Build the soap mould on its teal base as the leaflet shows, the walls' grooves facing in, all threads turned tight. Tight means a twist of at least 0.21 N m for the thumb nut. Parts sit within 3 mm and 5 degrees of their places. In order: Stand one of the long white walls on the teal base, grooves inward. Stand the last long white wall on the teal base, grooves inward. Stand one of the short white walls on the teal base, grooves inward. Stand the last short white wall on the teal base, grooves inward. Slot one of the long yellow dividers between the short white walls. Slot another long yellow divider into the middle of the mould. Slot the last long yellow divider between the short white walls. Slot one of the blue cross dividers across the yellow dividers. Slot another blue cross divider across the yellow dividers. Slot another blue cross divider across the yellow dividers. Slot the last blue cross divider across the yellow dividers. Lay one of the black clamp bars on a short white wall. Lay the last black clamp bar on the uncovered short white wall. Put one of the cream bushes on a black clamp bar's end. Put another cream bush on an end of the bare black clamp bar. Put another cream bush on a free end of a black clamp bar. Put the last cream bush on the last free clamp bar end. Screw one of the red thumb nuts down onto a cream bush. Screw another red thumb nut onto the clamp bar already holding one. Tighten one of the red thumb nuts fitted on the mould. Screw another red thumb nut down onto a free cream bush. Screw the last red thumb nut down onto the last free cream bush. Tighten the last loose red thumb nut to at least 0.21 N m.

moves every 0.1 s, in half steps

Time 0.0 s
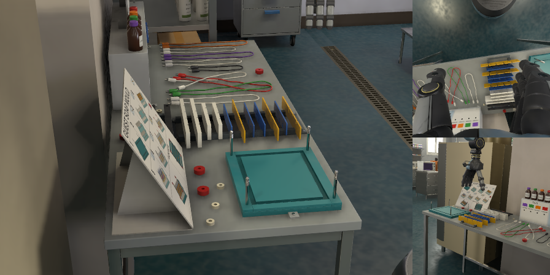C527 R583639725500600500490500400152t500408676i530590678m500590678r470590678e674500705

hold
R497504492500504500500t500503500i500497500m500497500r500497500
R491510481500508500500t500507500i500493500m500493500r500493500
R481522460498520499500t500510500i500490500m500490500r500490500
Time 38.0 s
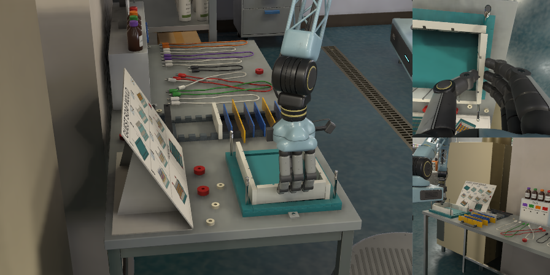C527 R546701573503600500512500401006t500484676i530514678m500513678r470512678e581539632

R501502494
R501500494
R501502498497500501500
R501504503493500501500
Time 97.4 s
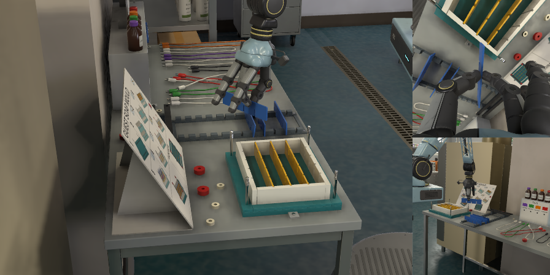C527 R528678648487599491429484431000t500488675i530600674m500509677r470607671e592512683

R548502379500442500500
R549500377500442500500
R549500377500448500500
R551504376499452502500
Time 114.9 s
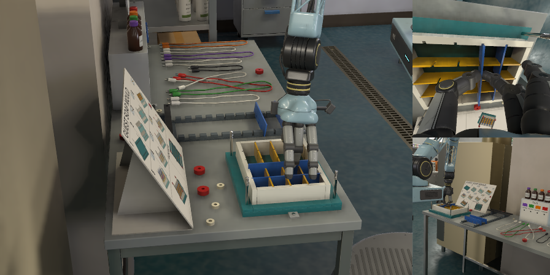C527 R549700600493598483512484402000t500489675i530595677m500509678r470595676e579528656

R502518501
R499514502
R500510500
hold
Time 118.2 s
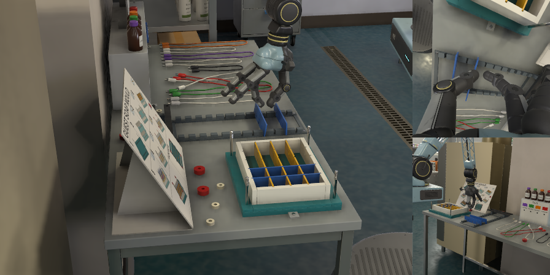C527 R539690678485599496406484470008t500483676i530624657m500514678r470624657e590513688

R488534572498540499500
R494534541500524500500
R498530519
R501518503
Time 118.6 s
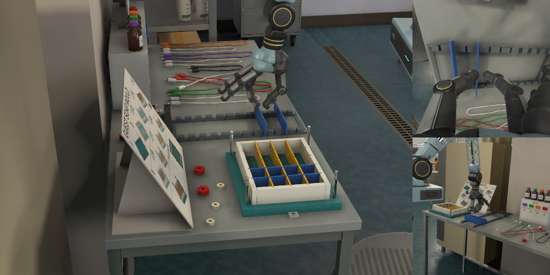C527 R538697688485599498402484489008t500483676i530624657m500514678r470624657e585518692

hold
R500500500
hold
hold
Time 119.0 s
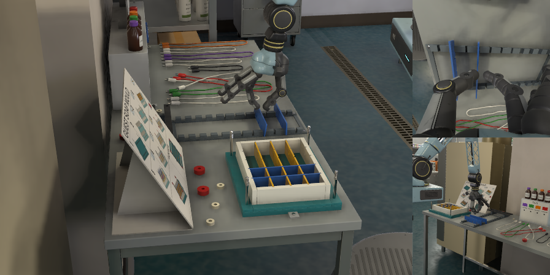C527 R538698688484599498402484489008t500483676i530624657m500514678r470624657e584519691

R504516502
R508530502
R506538501
R502532501
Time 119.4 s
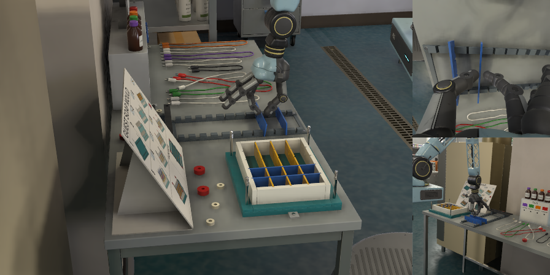C527 R539703688485599498402484489008t500483676i530624657m500514678r470624657e580522691

R500524500
R498518499
R496512498
R496508500
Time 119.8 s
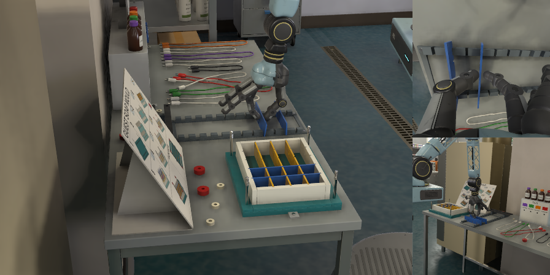C527 R538707688484599498402484489008t500483676i530624657m500514678r470624657e577525690

hold
hold
hold
Rt500502500m500498500
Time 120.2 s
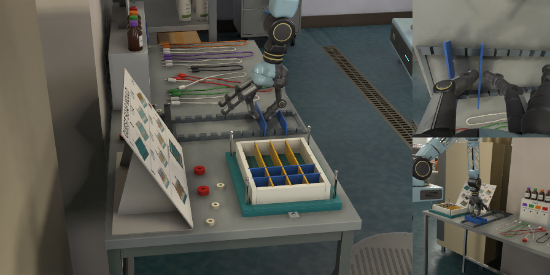C527 R538707688484599498402484489008t500483676i530624657m500514678r470624657e576526690

Rt500506500m500495500
Rm500495500
Rt500506500m500494500
Rt500504498i500500501m500493497
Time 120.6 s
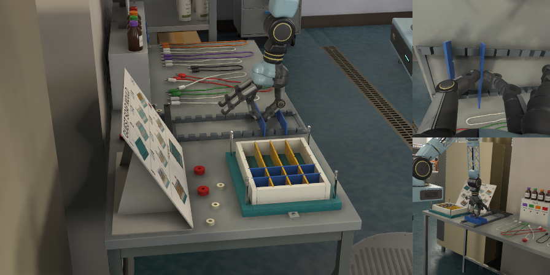C527 R538707688484599498402484489000t500487677i530624657m500511679r470624657e576526690

Rt500512494i500497503m500479490r500494505
Rt500520489i500493506m500468481r500493506
Rt500522488i500493506m500466479r500492506
R500498500t500523488i500492506m500465479r500492506
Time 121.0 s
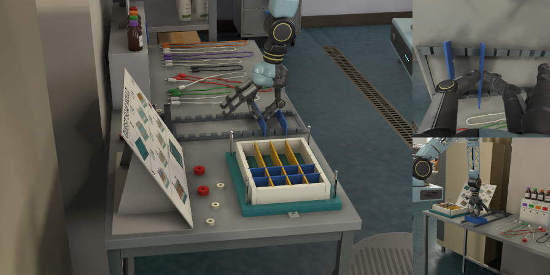C527 R538707688484599498402484489000t500489675i530618662m500509678r470617663e576526690

R501488498i500492506r500492506
R500472496i500492506r500492505
R501450487500498500500i500492505r500492505
R504434478500490500500i500492505r500492505
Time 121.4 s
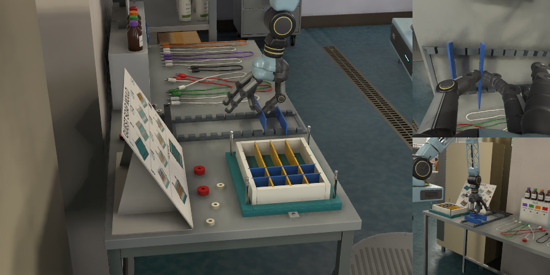C527 R538700687484599498402484488000t500489675i530608669m500509678r470607669e580522690

R509426453500468500500i500492505r500492505
R510430432502446501500i500492505r500492505
R513444411502432501500i500492504r500492504
R514458399503426499500
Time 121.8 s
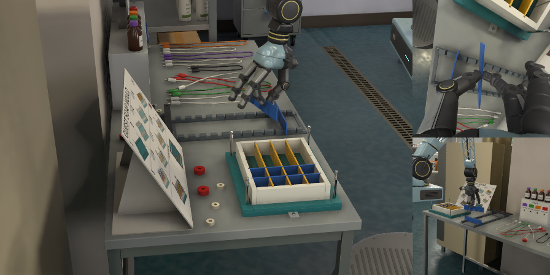C527 R540687672485599494413484453000t500489675i530599675m500509678r470598675e592512690

R516474390503426499500
R514482385502428501500t500522489i500497501r500498501
R517492378499434502500
R517498373499440502500
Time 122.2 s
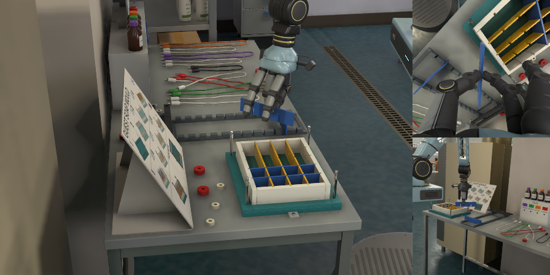C527 R544684649489599489446484417000t500489675i530595676m500509678r470595676e593511686

R518504372500442500500
R518506372500442500500
R517510380499442502500
R516512395497442501500
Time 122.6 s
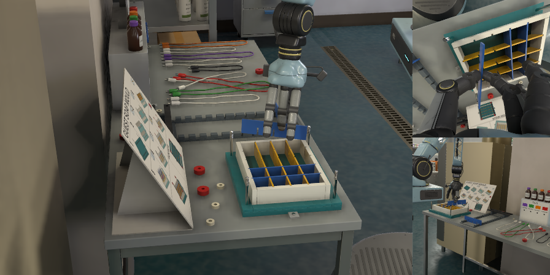C527 R547686624493599486483485403000t500489675i530595676m500509678r470595676e589515678

R512516417497448501500
R507518442497456501500
R505518465499470502500
R502518481499484502500
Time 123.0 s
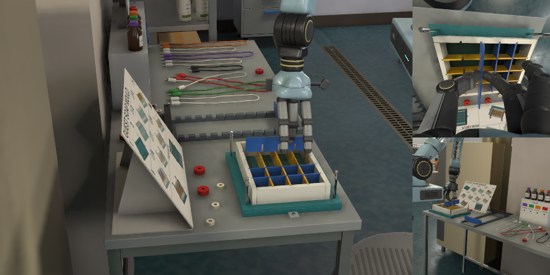C527 R548689613497599484510485402000t500489675i530595676m500509678r470595676e582521675

R502510492500494500500
R501504498498498499500
hold
R501500503
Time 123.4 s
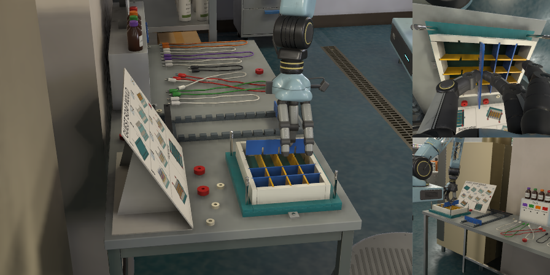C527 R548690613497599483512484402000t500489675i530595676m500509678r470595676e580523675

hold
hold
hold
R497506501505502498500
R496510500509502495500
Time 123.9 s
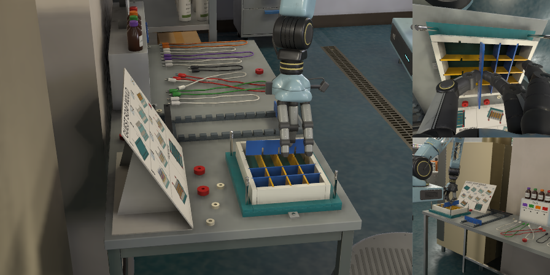C527 R548691613498599485511486402000t500489675i530595676m500509678r470595676e580523675

R497510496
R498506495
R502502501
R501502503
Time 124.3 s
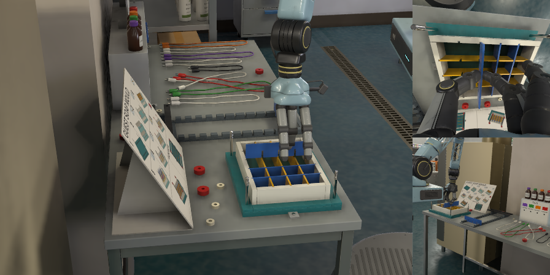C527 R548692612499599487511487401000t500489675i530595676m500509678r470595676e579524673

R499504502
R502504496
R501502498
R500502504
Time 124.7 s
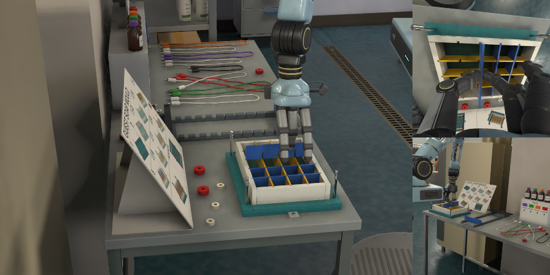C527 R548693612499599487511487401000t500489675i530595676m500509678r470595676e578525672

R498502504
R501502498
R501502498
R500504504
